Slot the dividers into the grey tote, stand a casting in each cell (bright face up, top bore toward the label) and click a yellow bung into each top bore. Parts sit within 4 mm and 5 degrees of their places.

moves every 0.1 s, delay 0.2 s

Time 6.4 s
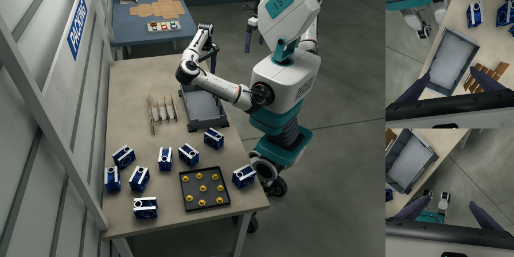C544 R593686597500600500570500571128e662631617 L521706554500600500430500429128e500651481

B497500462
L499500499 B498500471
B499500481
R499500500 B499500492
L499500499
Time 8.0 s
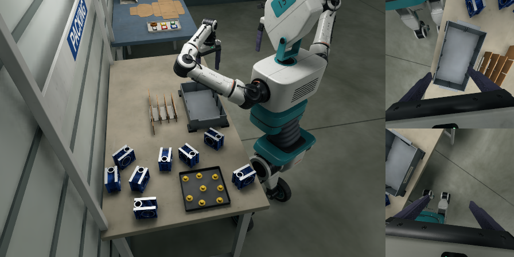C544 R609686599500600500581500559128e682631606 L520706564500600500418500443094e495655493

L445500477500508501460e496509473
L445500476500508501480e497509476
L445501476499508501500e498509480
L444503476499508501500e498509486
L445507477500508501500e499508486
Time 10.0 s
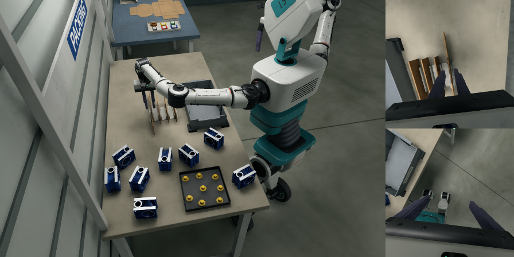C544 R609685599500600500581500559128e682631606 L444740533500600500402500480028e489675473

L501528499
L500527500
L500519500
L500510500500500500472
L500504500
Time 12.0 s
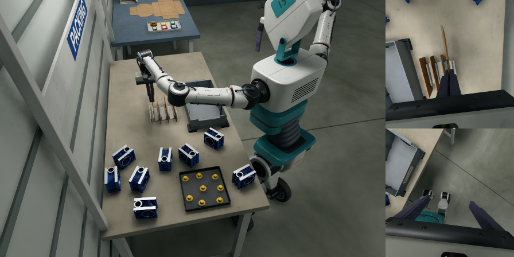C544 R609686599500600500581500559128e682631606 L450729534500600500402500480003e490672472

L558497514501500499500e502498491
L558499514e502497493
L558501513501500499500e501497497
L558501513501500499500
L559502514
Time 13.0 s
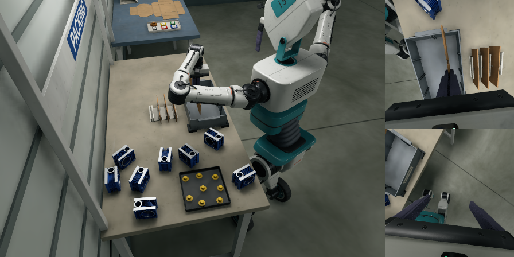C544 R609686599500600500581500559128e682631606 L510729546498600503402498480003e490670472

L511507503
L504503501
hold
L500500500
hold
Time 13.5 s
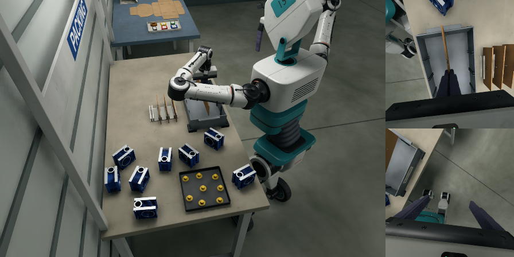C544 R609686599500600500581500559128e682631606 L519732548499600503402500480003e490669477

L500501500
L500503499501500500500
L500505499
L500506499
L500505499
L500503498
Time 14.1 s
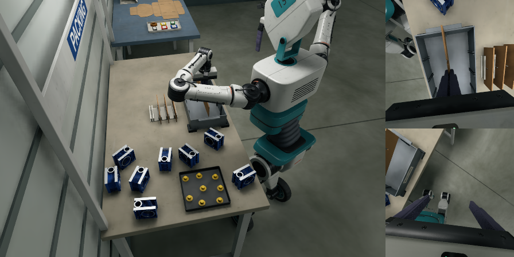C544 R609685599500600500581500559128e682631606 L519734548500600504402500480003e490670476

L500503498499500500500
L500503499
L500503500498500500500
L500504500498500500500
L500507500
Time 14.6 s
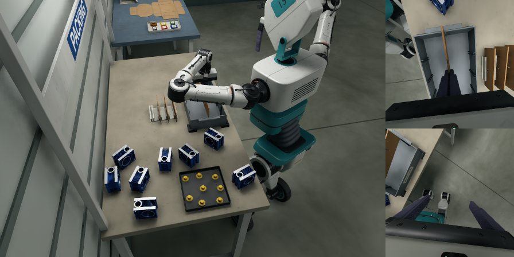C544 R609686599500600500581500559128e682631606 L519736547500600503402500480003e490670476

L500510501499500500500
L500514501
L500518501
L500523500
L500524500
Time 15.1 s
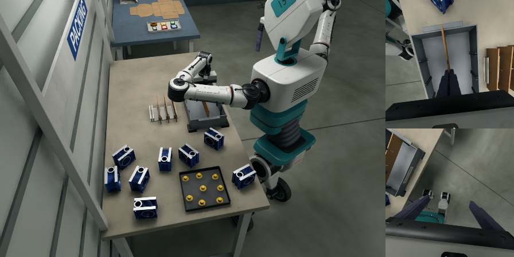C544 R609686599500600500581500559128e682631606 L519743548500600501402500480003e489672478

L500522500
L500519500
L500513500
L500507500
hold
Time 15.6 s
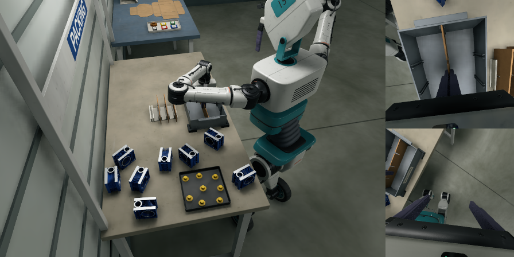C544 R609686599500600500581500559128e682631606 L519753547500600501402500480003e489676479

hold
L500501500
hold
L500501500501500500523
hold
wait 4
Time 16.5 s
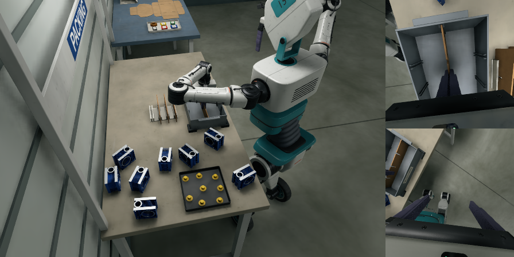C544 R609686599500600500581500559128e682631606 L519754547500600500402500480004e489677479

L500499500500500500500
L500492500e501493501
L500483501
L500472501
L498464500500500500503
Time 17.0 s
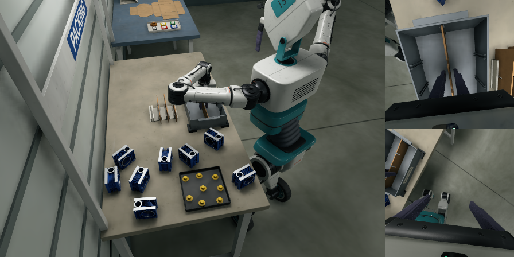C544 R609686599500600500581500559128e682631606 L519753547500600501402500480026e489676479

L493466500
L486474502
L470484504
L455491506
L446497506e500501496
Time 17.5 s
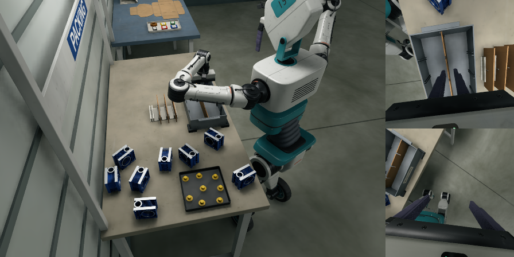C544 R609685599500600500581500559128e682631606 L516737548500600501402500480026e489671477

L441499506e500499501
L439500507
L440502507
L443506506499500501500
L448509506
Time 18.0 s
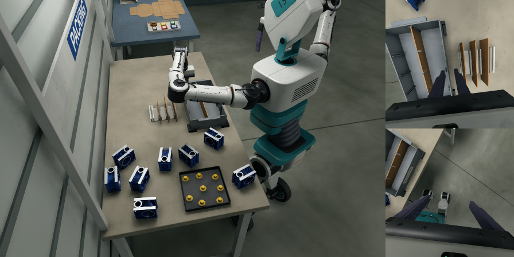C544 R609685599500600500581500559128e682631606 L487734552501600501402501480029e489671477

L462513505
L477515503
L489510501
L496503501
hold
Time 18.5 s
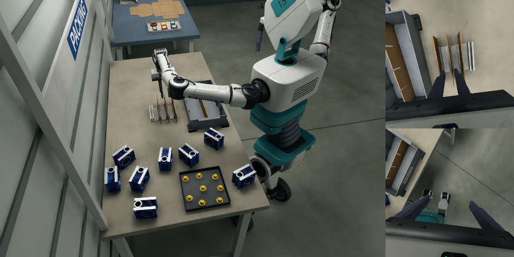C544 R609686599500600500581500559128e682631606 L463740555501600499402501480029e489674485

hold
L501511500
L501522500
L500528500e499508501
L500527500e500506499
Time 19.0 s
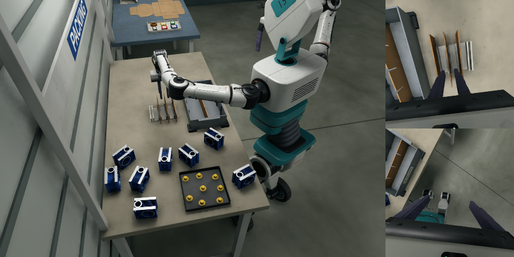C544 R609685599500600500581500559128e682631606 L463744555500600500402500480029e489676485

L500519500
L500510500500500500471
L500504500
hold
L500500500
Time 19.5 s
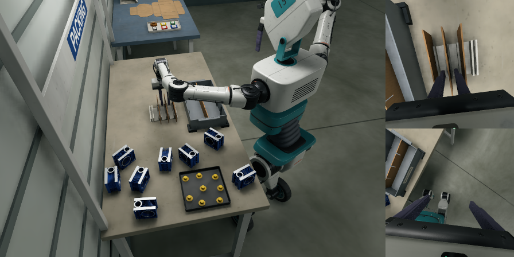C544 R609685599500600500581500559128e682631606 L463754555500600500402500480029e489678485

hold
hold
L500499500
L500491500
L500480500
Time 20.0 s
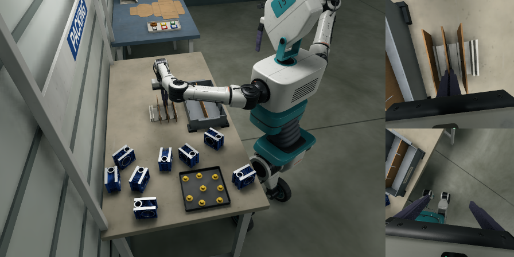C544 R609686599500600500581500559128e682631606 L463754555500600499402500480003e489678485

L500466500
L500456500
L501456500e502482503
L505462503500501500500
L516475509500507500500
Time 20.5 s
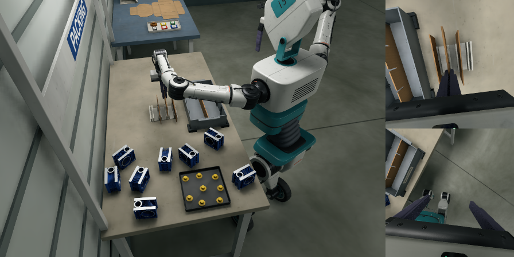C544 R609685599500600500581500559128e682631606 L463738555500600500402500480003e489674485

L529487515500515500500
L536494518501525500500
L539496520502534499500
L540498520501538499500e502495510
L539499520501539499500
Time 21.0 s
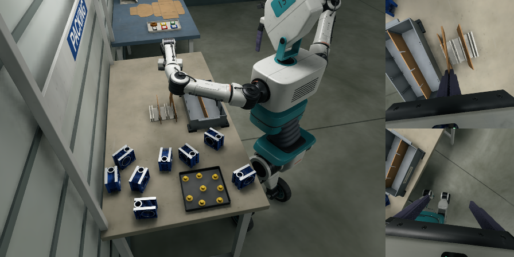C544 R609686599500600500581500559128e682631606 L476727562499600501400499510003e490669487

L539499519501539499500
L539500519501538498500
L539502519501538498500
L540502519502538498500e504499520
L541504519501535498500e505499521
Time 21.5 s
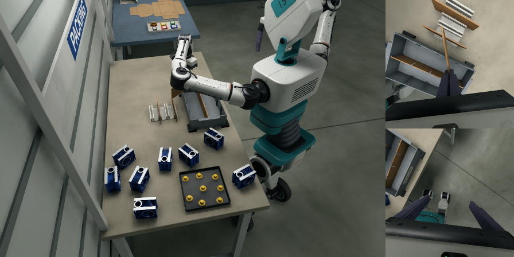C544 R609685599500600500581500559128e682631606 L500727573503600502439501579003e492669497

L539505519501529498500e506502524
L531509516501518499500e505504519
L520511510501508500500e504503514
L510507504
hold
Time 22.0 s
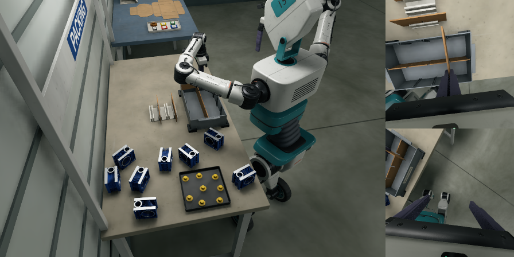C544 R609686599500600500581500559128e682631606 L519731581506600501480500598003e495669508

L500500500
hold
hold
L500502500
L500505501499500499500
L500507501
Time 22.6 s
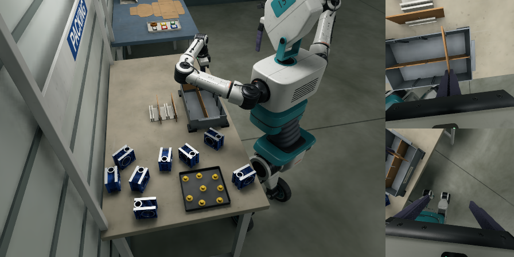C544 R609686599500600500581500559128e682631606 L520732582506600502480500598003e495669508

L500506500
L499505499
L498504499500500501500
L498503500500500502500
L500503501500500502500
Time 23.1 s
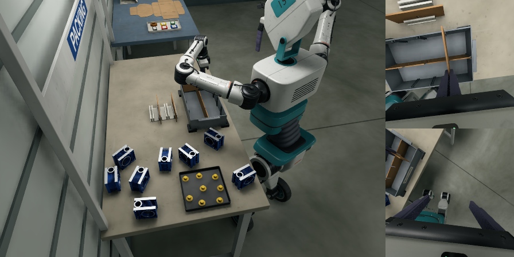C544 R609685599500600500581500559128e682631606 L519735582507600501480501598003e495671509

L500504501500500503500
L501506500499501503500
L501508500499501502500
L502511501500500502500
L501515501
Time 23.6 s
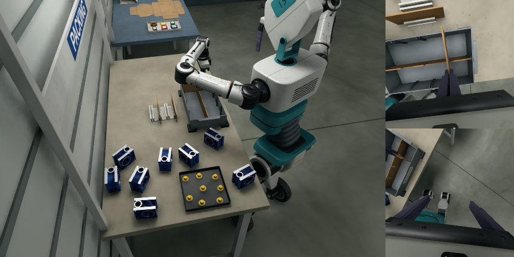C544 R609685599500600500581500559128e682631606 L519737582502600500480501598003e495671510

L500519500
L500523500
L501524500e499508500
L500522500
L500519500
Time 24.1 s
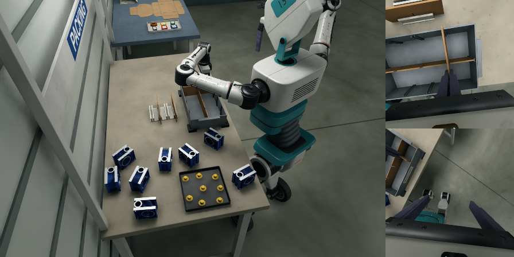C544 R609685599500600500581500559128e682631606 L520748582500600500480500598003e495676511

L500513500
L500507500
L500504500
hold
hold
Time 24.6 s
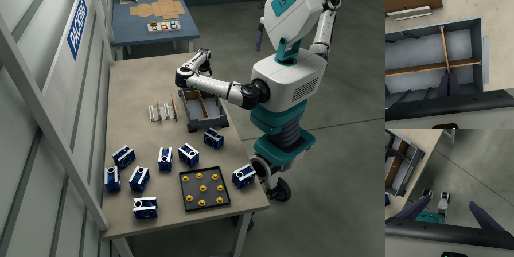C544 R609685599500600500581500559128e682631606 L520754582500600500480500598003e495678512

L500503500500500499523
hold
hold
hold
hold
hold
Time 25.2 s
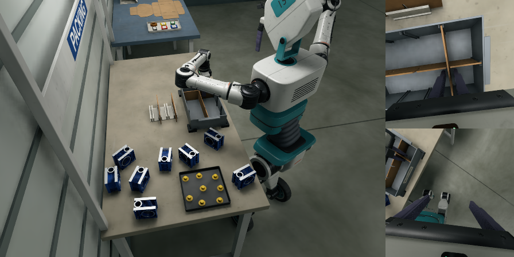C544 R609686599500600500581500559128e682631606 L520755582500600500480500598026e495679512

L500495500
L500485500
L500472500
L500461500
L495461497500499500503e501481496
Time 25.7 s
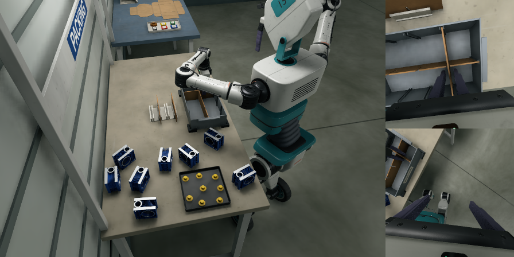C544 R609685599500600500581500559128e682631606 L520749582501600500480500598026e495676511

L486472493499498500500e499485491
L472483487499489500500e496491484
L458490482500476500500
L449495477500466500500
L446498475500460500500
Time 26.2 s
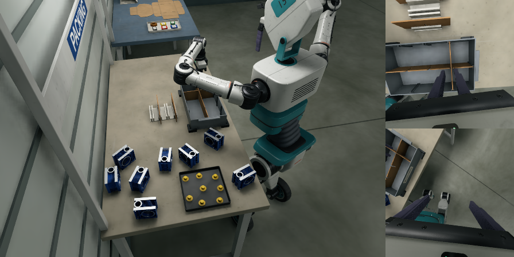C544 R609686599500600500581500559128e682631606 L508734577500600500462500592029e493670503

L446499476500457501500
L446500476499456501500e497500479
L446501475499456500500e498500483
L446502476500456500500e499500485
L447505476500459501500
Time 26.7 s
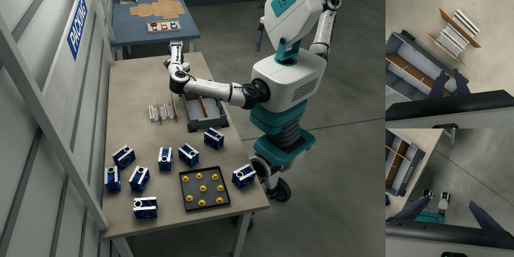C544 R609685599500600500581500559128e682631606 L481734565501600500410501543029e490671492

L449507477500465501500
L457511480499475501500
L470514487499488501500
L484512494500497501500
hold
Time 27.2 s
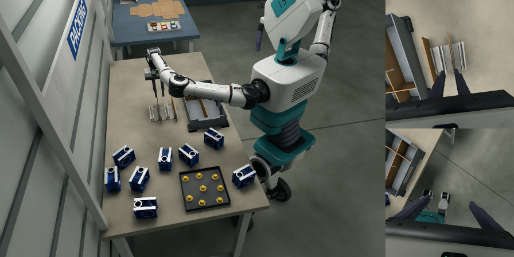C544 R609685599500600500581500559128e682631606 L453739553501600500402501480029e489674488

L499501500
hold
hold
L501511500
L501522500
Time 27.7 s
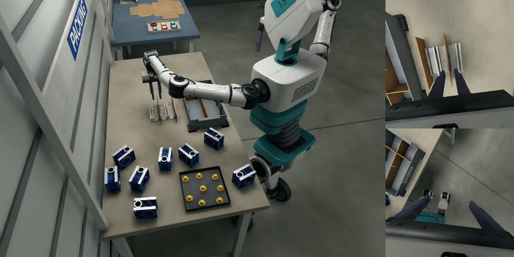C544 R609685599500600500581500559128e682631606 L451740553500600500402500480029e489675488

L500528500
L500527500
L500519500
L500510500500500500471
L500504500
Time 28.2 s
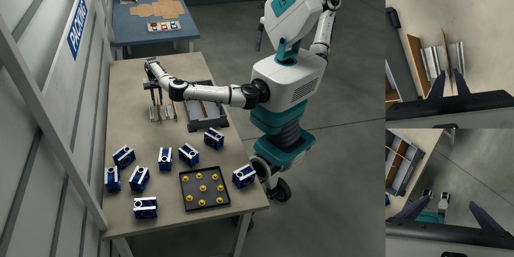C544 R609686599500600500581500559128e682631606 L452753553500600500402500480029e489680488

hold
hold
hold
hold
L500499500
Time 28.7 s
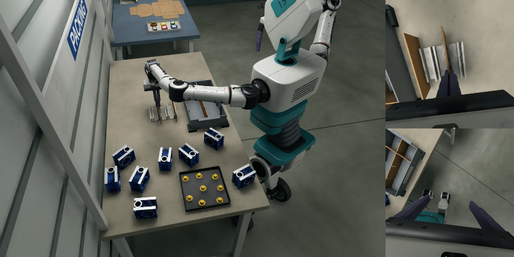C544 R609686599500600500581500559128e682631606 L452754553500600500402500480003e489680488

L500490500e501491499
L500479500e501488499
L500464500
L501456500
L508459501
L518467502
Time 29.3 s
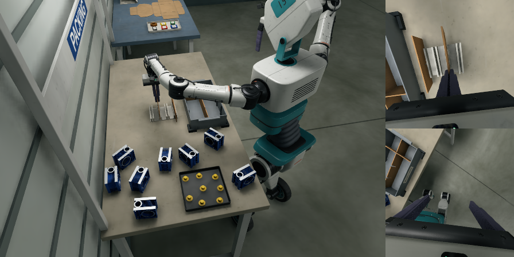C544 R609685599500600500581500559128e682631606 L452740553500600500402500480003e489674488

L535478504500503500500
L549487506500507500500e501492486
L552493506500520499500e501494489
L550496506501532499500e500499493
L547499506501538499500e500500495
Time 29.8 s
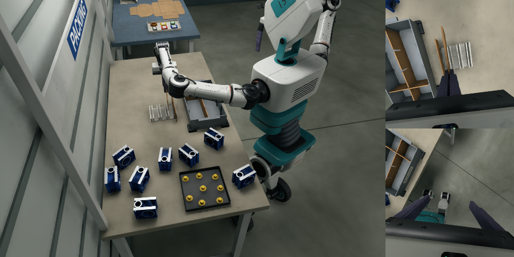C544 R609685599500600500581500559128e682631606 L472728555499600501400499495003e490669482

L545500506501541498500e500500499
L545500506501541498500e500500502
L545501506501541498500e500500504
L545502506501541498500
L544502505501540498500
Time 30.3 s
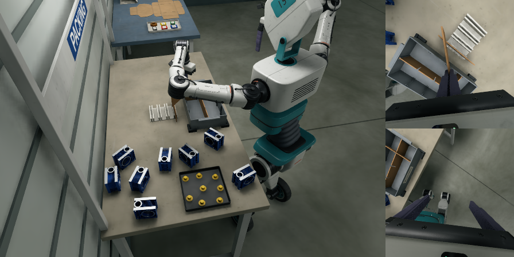C544 R609686599500600500581500559128e682631606 L497728558502600503425499566003e490669481

L545503505501537498500
L545504505501533498500
L537507505500521498500e501498515
L526509503500509499500
L513506501
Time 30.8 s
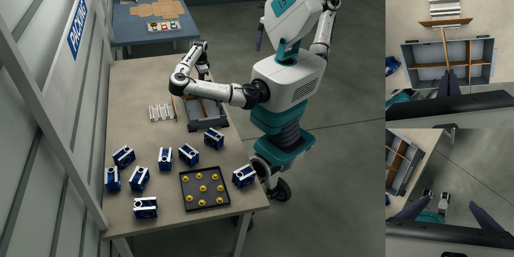C544 R609685599500600500581500559128e682631606 L519730560505600502476500597003e490670487

hold
hold
hold
L499502501
L499504501500500499500
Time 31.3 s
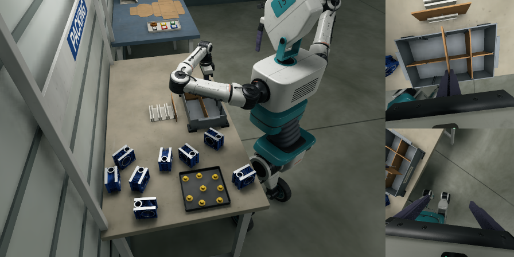C544 R609686599500600500581500559128e682631606 L524732560506600501480500598003e490670490

L500506501
L500506500
L499505500
L498503500500500501500
L498503500499500502500
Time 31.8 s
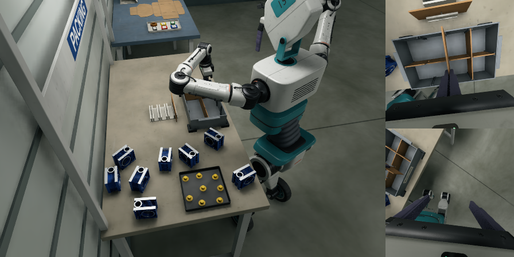C544 R609686599500600500581500559128e682631606 L524734560507600501480500598003e490671490

L499503500499500502500
L500505500500500503500
L500506500500500503500
L501508500499500503500
L502511500
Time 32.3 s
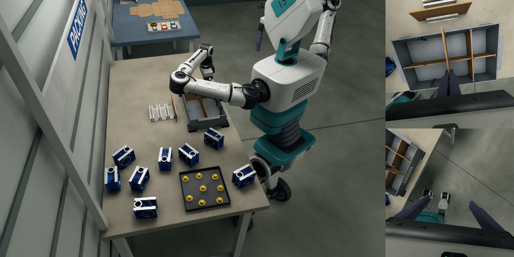C544 R609685599500600500581500559128e682631606 L523737560502600501480500598003e490671492

L501515500500500501500
L500519500
L500522500
L500525500
L500523500
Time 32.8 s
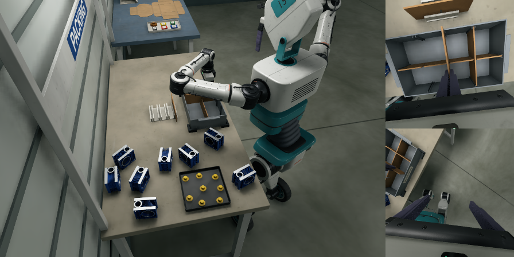C544 R609685599500600500581500559128e682631606 L524744560500600500480500598003e490673493

L500518500e500503501
L501512500e500501501
L500507500
L500504500
hold
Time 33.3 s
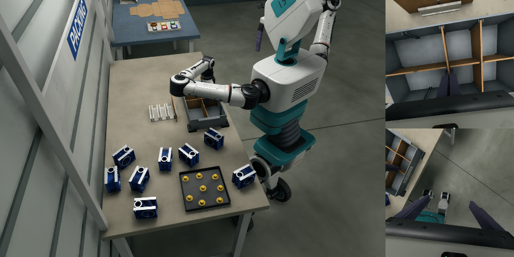C544 R609685599500600500581500559128e682631606 L524754560500600500480500598003e490677494

hold
L500502500500500499523
hold
hold
hold
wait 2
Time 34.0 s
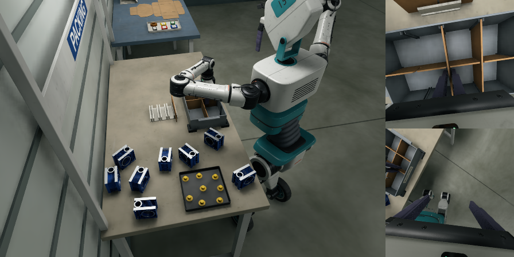C544 R609686599500600500581500559128e682631606 L524755560500600500480500598025e490678494

L500496500
L500489500
L500477500
L500466500
L498463500499499500503
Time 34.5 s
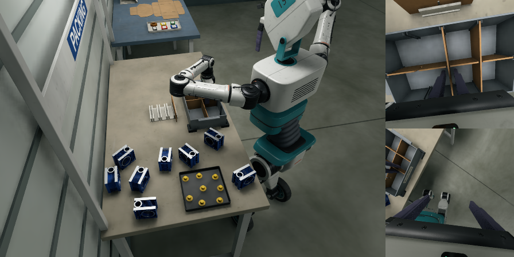C544 R609685599500600500581500559128e682631606 L524751560501600500480500598026e490677494

L493469499499498500500
L482479499500490500500
L469487498500477500500e500493487
L461494497500467500500
L460497497500462500500
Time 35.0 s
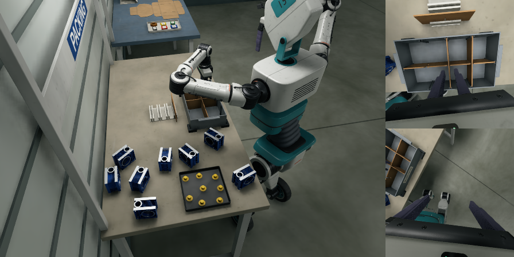C544 R609686599500600500581500559128e682631606 L516735560501600500463500593029e490670489

L461499496499459501500
L461500497499458501500
L461501497500458501500e500499493
L461502497500458501500e500499495
L461503497500460501500e500501497
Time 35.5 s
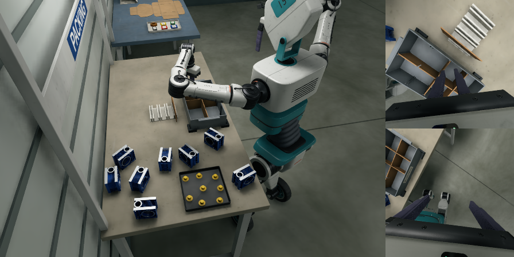C544 R609685599500600500581500559128e682631606 L496734559501600500412501547029e489671485

L460506497500462500500e500501499
L465510497500471500500e499504502
L475514498500484501500e499506502
L486513499500494501500
hold
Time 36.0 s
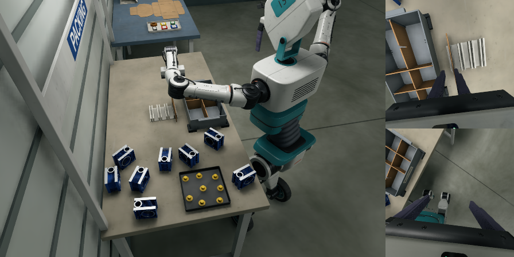C544 R609685599500600500581500559128e682631606 L476738558501600500401501483029e489672484

L499501500
L500500500
hold
L500506500
L500516500
L501525499
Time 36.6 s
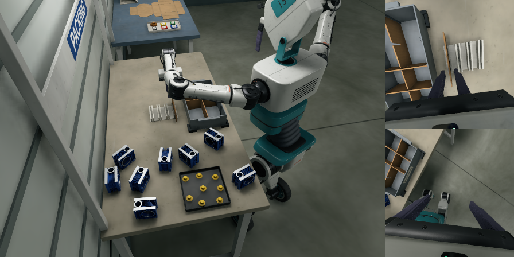C544 R609685599500600500581500559128e682631606 L473740557500600500402500480029e489673484

L500528500
L500524500
L500515500
L500507500500500500471
hold
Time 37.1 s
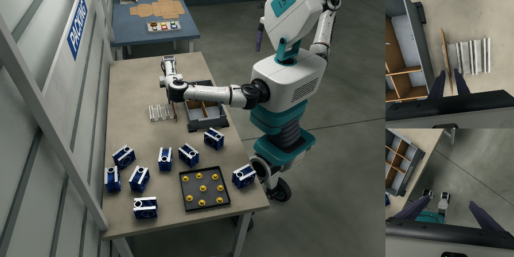C544 R609686599500600500581500559128e682631606 L473752557500600500402500480029e489678484

hold
hold
hold
hold
L499495500
